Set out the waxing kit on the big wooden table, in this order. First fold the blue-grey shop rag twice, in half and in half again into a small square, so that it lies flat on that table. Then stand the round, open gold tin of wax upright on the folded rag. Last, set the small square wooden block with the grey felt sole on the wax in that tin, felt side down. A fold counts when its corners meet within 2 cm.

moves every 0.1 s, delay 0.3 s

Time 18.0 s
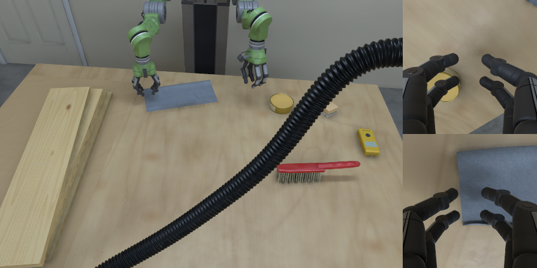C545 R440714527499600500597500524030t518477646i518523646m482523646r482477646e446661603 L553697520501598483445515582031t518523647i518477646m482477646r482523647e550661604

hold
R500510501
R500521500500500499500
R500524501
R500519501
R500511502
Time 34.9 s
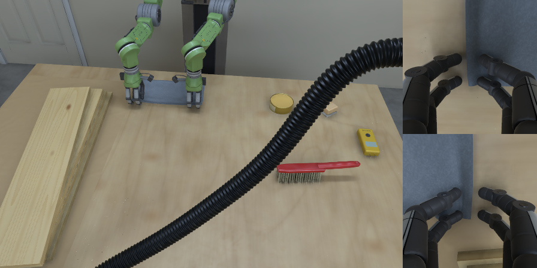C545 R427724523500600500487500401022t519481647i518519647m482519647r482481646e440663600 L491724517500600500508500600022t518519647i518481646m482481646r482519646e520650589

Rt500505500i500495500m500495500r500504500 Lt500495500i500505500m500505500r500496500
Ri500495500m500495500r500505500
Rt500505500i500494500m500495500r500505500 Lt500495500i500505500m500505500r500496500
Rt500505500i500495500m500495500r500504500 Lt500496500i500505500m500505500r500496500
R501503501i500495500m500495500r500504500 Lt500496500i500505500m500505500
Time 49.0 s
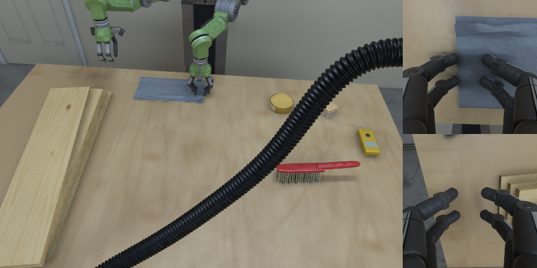C545 R398690555501600500489500401030t519477647i518523646m482523647r482477647e429649623 L498724539500600500400500507030t518523646i518477647m482477646r482522646e528662611

Lt500496500i500505500m500504500r500496500
hold
Lt500496500i500505500m500504500r500496500
Lt500496500i500505499m500504500r500496500
L502502501t500496501i500505500m500504501r500496501
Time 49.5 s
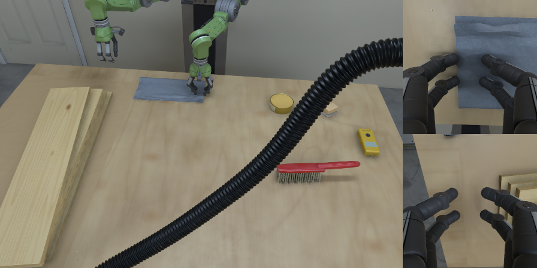C545 R398690555501600500489500401030t519477647i518523646m482523647r482477647e429649623 L497724539500600500400500507026t518521646i518479647m482478646r482521646e528662611

Lt500496501i500505500m500504500
Lt500496500i500504500m500505500r500497500
L502503502t500495500i500505500m500506500r500496500
Lt500495500i500505500r500496500
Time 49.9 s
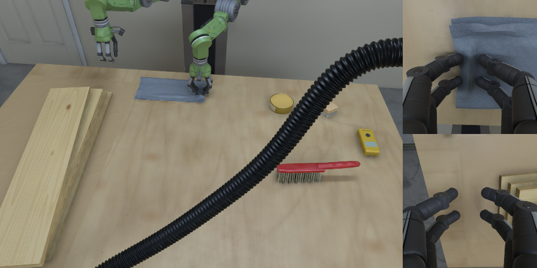C545 R398690555501600500489500401030t519477647i518523646m482523647r482477647e429649623 L497724539500600500400500507015t518516646i518485646m482483647r482516646e528662611

L502502502t500496500i500505500m500505500r500496501
Lt500496501i500505500m500506500r500496501
Lt500495500i500506499m500506499r500496500
Lt500495500i500506499m500506499r500495500
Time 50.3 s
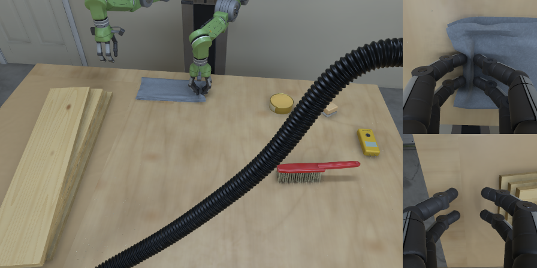C545 R398690555501600500489500401030t519477647i518523646m482523647r482477647e429649623 L497724539500600500400500507005t518510646i518489647m482488647r482511646e528662611

Li500507499m500507499r500494500
Lt500499500i500503499
L502503502t500497499i500506498m500505498r500496499
L502503502t500486493i500520490m500519490r500482491
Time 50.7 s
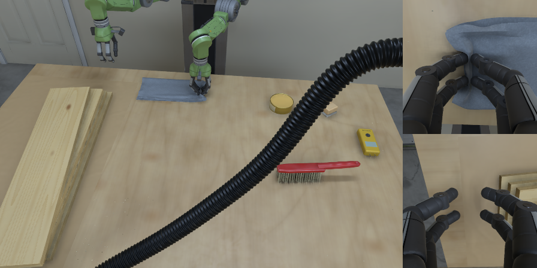C545 R398690555501600500489500401030t519477647i518523646m482523647r482477647e429649623 L497723539500600500400500507001t518508648i518491648m482491648r482509648e528662611

Lt500477488i500532481m500531481r500470482
Lt500473483i500538474m500537474r500464475
L501502502t500473484m500537475r500464476
R501499501
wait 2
L505491501
L509482501
L512472501500501500500
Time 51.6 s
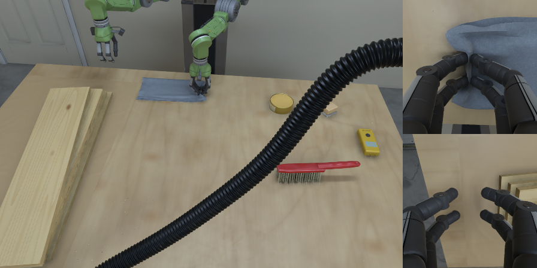C545 R398690555501600500489500401030t519477647i518523646m482523647r482477647e429649623 L498723539500600500400500507000t518507647i518491648m482492647r482508647e528662611

L514465501
L512460501
L507459501501501500500
L497459501
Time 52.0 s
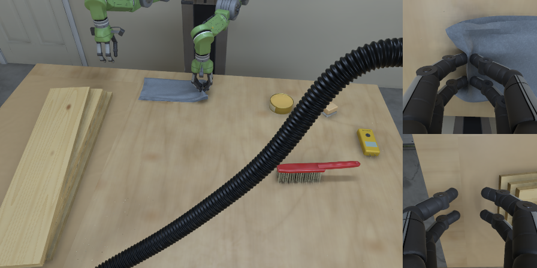C545 R398690555501600500489500401030t519477647i518523646m482523647r482477647e429649623 L502713539500600500400500508000t518507647i518491648m482492647r482508647e530657611

L488460502
L480467503
L477474503e487483493
L480481503
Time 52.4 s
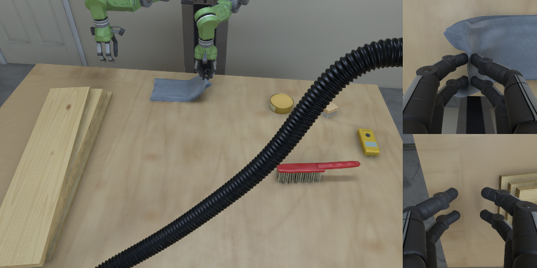C545 R398690555500600500489500401030t519477647i518523646m482523647r482477647e429649623 L501696539500600500400500509000t518507647i518491648m482492647r482508647e529647610

L485487503
L492494502500500500500
L498498502
hold
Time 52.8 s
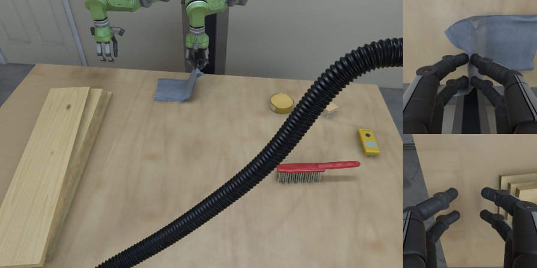C545 R398690555501600500489500401030t519477647i518523646m482523647r482477647e429650623 L492687540500600501400500509000t518507647i518491648m482492647r482508647e525640608

hold
hold
hold
L493505501
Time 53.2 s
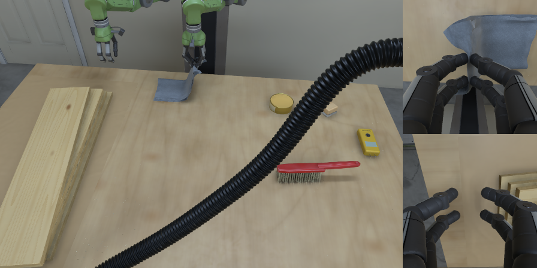C545 R398690555501600500489500401030t519477647i518523646m482523647r482477647e429649623 L491687540500600501400500509000t518507647i518491648m482492647r482508647e524640608

L483511502
L475516502
L471519502
L468521502
L467521502
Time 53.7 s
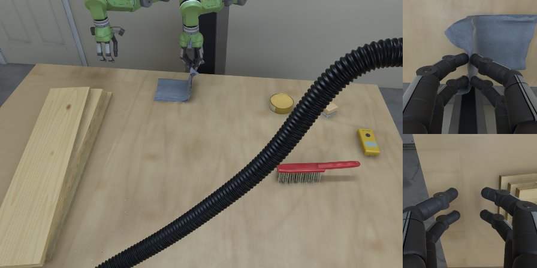C545 R398690555500600500489500401030t519477647i518523646m482523647r482477647e429650623 L486690540500600501400500509000t518507647i518491648m482492647r482508647e521641607

L468522502499500501500
L470523503
L472526503
L476529502
